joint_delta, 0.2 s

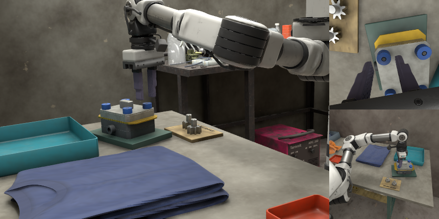R joints -48 101 74 109 75 101 161, 685 -65 123, 1 -1 -100, 71 70 0, 36. Torso joints 582. Base. Camera 696 1056 328, -5 -97 -22, -100 6 -6

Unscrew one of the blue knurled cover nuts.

R496484517514518487503500 B500500500
